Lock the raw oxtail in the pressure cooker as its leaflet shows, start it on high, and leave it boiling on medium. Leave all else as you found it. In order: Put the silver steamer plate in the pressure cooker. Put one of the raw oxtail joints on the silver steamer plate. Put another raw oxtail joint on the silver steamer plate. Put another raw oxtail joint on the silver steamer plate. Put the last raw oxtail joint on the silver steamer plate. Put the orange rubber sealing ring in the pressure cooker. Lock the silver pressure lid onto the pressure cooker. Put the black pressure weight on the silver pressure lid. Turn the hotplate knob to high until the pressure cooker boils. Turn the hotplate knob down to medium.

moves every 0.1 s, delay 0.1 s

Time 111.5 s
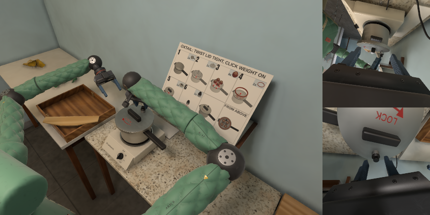C542 R474671442511594532406500533044e552632330 L430673472556558440573500568085e288673454

R473491458501501499500e500488492
R471498455502502499500e499489493
R471507457503504499500
R472515460505505498500
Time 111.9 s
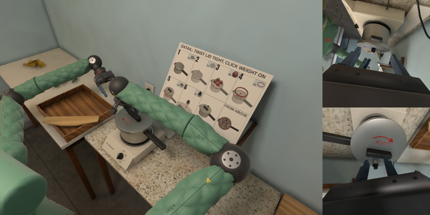C542 R463668425513593534406500535041e552625325 L430673472556558440573500568085e288672454

R472522461506506497500
R474528464507507497500
R476531467507508496500
R478537469508509495500
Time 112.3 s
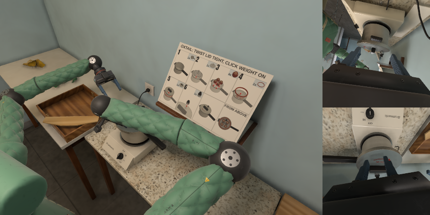C542 R452677410520589541410500543041e550622325 L430673472556558440573500568085e288672454

R481539473509509495500e481498525
R483544476509510494500e477500532
R486545478509510494500e471503537
R487545480509510494500
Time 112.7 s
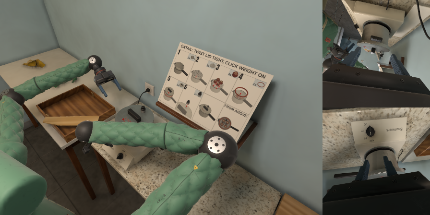C542 R443694399532581548416501555041e542620335 L430673472556558440573500568085e288672455

R489541482509510494500
R491532485507507495500
R495519490504505497500
R498507495
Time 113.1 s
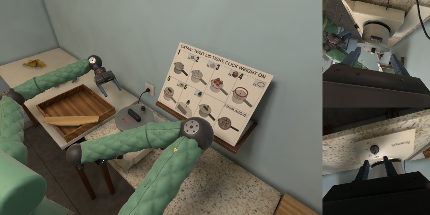C542 R439711392546572553424500565041e528622351 L430673472556558440573500568085e289672455

R499502497
hold
hold
hold
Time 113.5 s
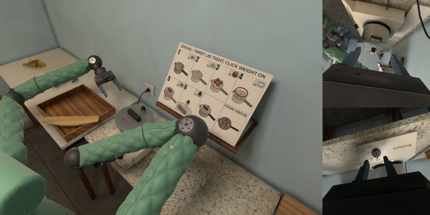C542 R438714391547571552426500567041e526623353 L431673472556558440573500568085e289672455

hold
hold
hold
hold
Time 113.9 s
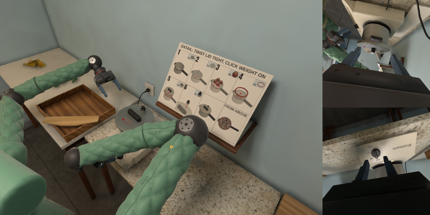C542 R438714391547571552426500567041e526623353 L430673472556558440573500568085e288672455

hold
hold
R502501500
R505505503
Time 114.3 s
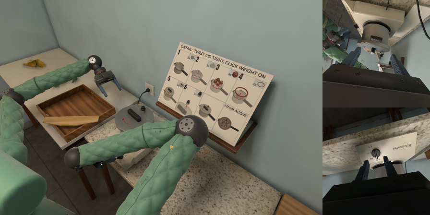C542 R438714391547571552426500567041e526623353 L430673472556558440573500568085e289672455

R508510507
R511513509
R511514510
R510513509
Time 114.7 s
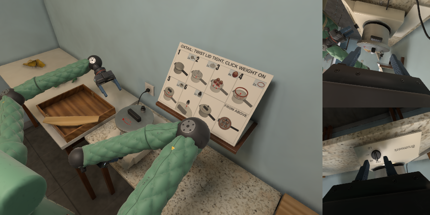C542 R441718394547571552426500567041e528626353 L430673472556558440573500568085e289672455

R507509507
R505507504
R503503502
R501501500
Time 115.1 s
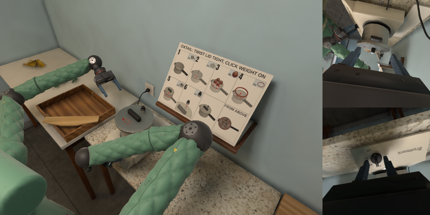C542 R444723397547571552426500567041e530629353 L430673472556558440573500568085e288672455

hold
R500499499500500500460
hold
R501499499
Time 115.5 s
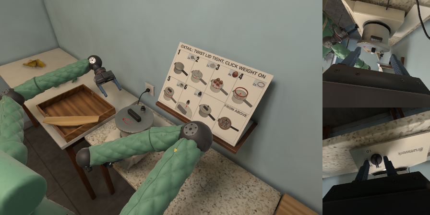C542 R445723398547571552426500567041e531630353 L430673472556558440573500568085e288672455

hold
hold
hold
R500499499
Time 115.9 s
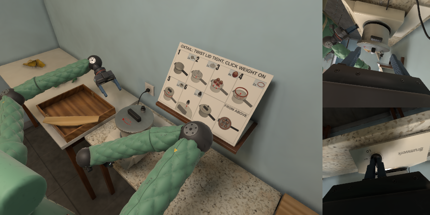C542 R445723398547571552426500567008e531630353 L430673472556558440573500568085e288672455

hold
hold
hold
hold
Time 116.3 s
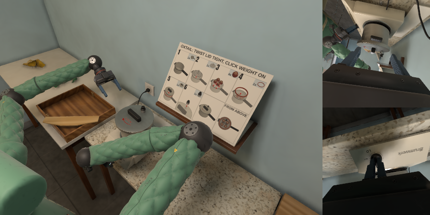C542 R445723398547571552426500567008e531630353 L430673472556558440573500568085e289672455

R500499499503503502500
R500499499505507505500
R500499499510514510500
R500499499514520514500
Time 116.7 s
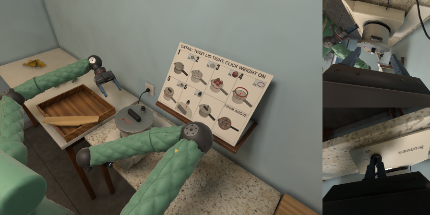C542 R445723398547571552429495570008e532631353 L430673472556558440573500568085e289672455

R500499499516523516500e503512503
R500499499517524518500e501501500
R500499499516524517500
R500499499515522516500e503508501
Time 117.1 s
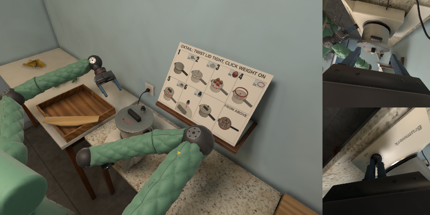C542 R445723398547571552458466584008e533635354 L430673472556558440573500568085e288672455

R500499499512517512500e497495501
R500499499507511508500e496493500
R500499499504505504500
hold
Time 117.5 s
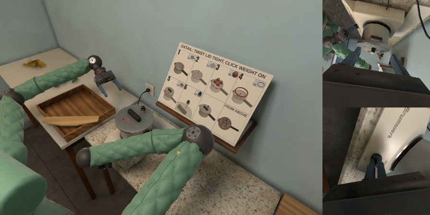C542 R445723398547571552487447584008e533635354 L430673472556558440573500568085e288672455

hold
R500499499500500500500
hold
hold
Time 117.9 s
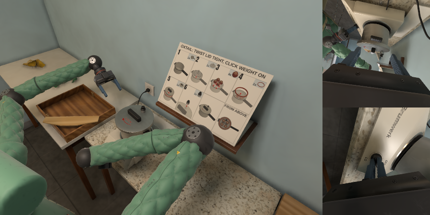C542 R445723398547571553489445583008e533635354 L430673472556558440573500568085e289672455

hold
hold
hold
hold
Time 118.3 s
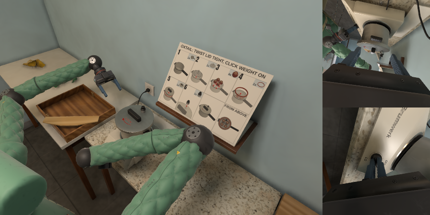C542 R445723398547571552489446583008e533635354 L430673472556558440573500568085e289672455

hold
hold
hold
hold
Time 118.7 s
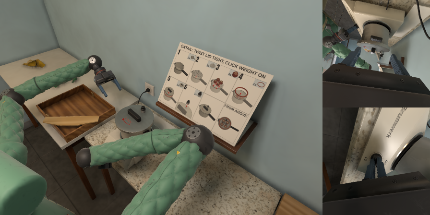C542 R445723398547571552489446583008e533635354 L430673472556558440573500568085e289672455

hold
hold
hold
hold
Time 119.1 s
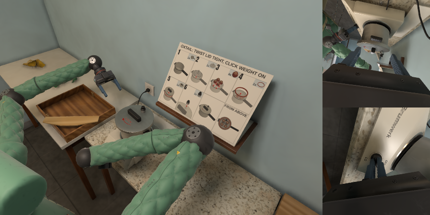C542 R445723398547571552489446583008e533635354 L430673472556558440573500568085e289672455

hold
hold
hold
hold
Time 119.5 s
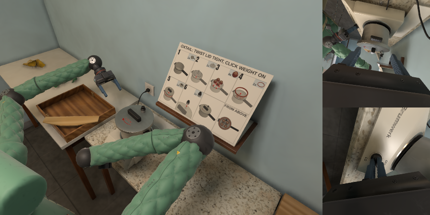C542 R445723398547571552489446583008e533635354 L430673472556558440573500568085e289672455

hold
hold
hold
hold
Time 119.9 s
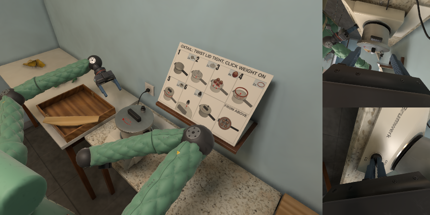C542 R445723398547571552489446583008e533635354 L430673472556558440573500568085e289672455

hold
hold
hold
hold
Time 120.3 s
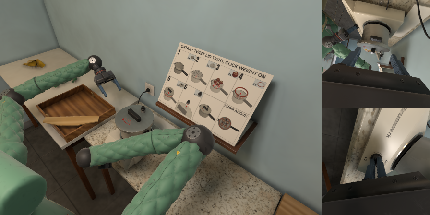C542 R445723398547571552489446583008e533635354 L430673472556558440573500568085e289672455

hold
hold
hold
hold
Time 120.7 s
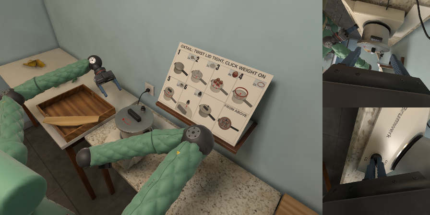C542 R445723398547571552489446583008e533635354 L430673472556558440573500568085e289672455

hold
hold
hold
hold
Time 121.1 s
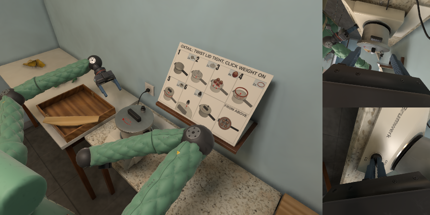C542 R445723398547571552489446583008e533635354 L430673472556558440573500568085e289672455

hold
hold
hold
hold
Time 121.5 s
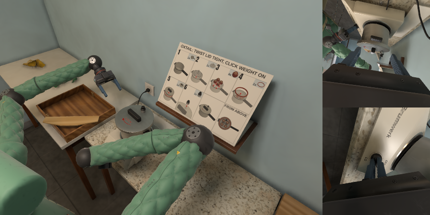C542 R445723398547571552489446583008e533635354 L430673472556558440573500568085e289672455

hold
hold
hold
hold
